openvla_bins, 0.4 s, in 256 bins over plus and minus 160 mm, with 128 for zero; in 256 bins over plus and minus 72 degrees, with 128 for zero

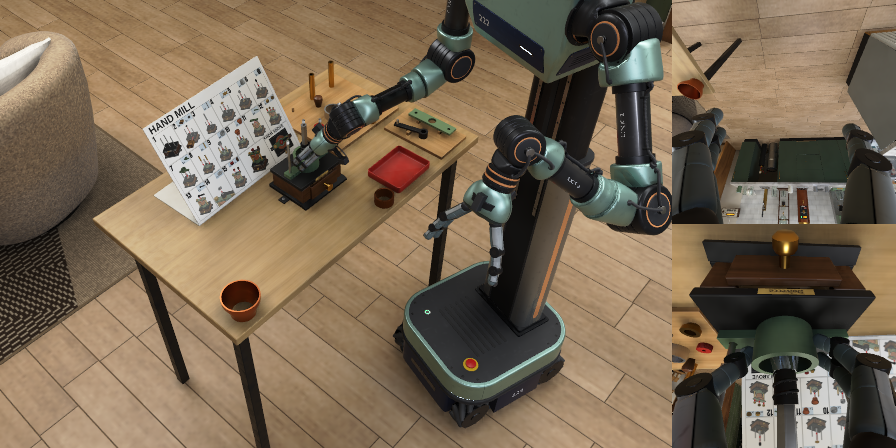R -75 -186 1932, -44 31 84, -61 58 -53, 62, tips 0 -40 145, 12 38 146, -12 42 147. L 232 55 1276, -32 83 45, 64 55 -54, 126, tips 0 75 145, 12 -74 147, -12 -74 147. Base. Camera 1382, -2 -69 -73

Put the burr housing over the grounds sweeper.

128 128 128 128 128 128 137 128 98 136 128 153 133 128 152 132 128 128 128 128 128 128 255 128 128 128 128 128 128 128 128 128 128 128 128
